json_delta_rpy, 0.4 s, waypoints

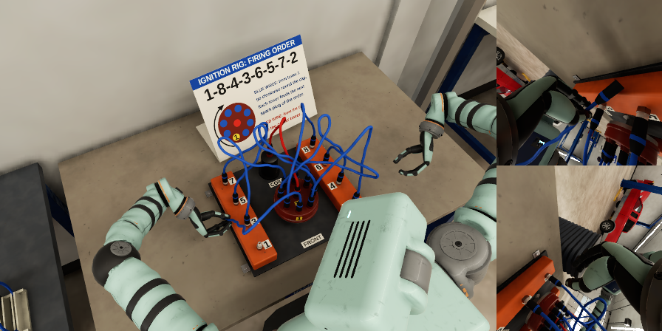R 362 -423 159, 21 81 -54, -98 14 -16, 23, tips 13 22 105, 20 57 105, 5 57 105. L 453 93 96, -19 -95 -26, 77 -30 56, 3, tips 14 -25 105, 22 -40 105, 5 -41 105. Base. Camera 3 212 1052, 52 -22 -83, -43 -90 -3

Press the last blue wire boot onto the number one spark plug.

{"right": {"position": {"x": 0.3, "y": -0.1, "z": -0.2}, "rotation": {"roll": -0.1, "pitch": 0.0, "yaw": 0.0}, "thumb": {"thumb_x": 0.1, "thumb_y": -0.6, "thumb_z": -0.3}, "index": {"index_x": 0.5, "index_y": 0.4, "index_z": 0.5}, "middle": {"middle_x": 0.0, "middle_y": -0.1, "middle_z": 0.0}}, "left": {"position": {"x": -0.5, "y": 0.6, "z": -0.4}, "grip": 0.00, "thumb": {"thumb_x": 1.4, "thumb_y": -20.7, "thumb_z": -7.1}, "index": {"index_x": -5.7, "index_y": 9.4, "index_z": -3.8}, "middle": {"middle_x": -0.7, "middle_y": 8.7, "middle_z": -5.1}}, "base": {"forward": 0.0, "left": -0.1, "turn_left": 0.0}}
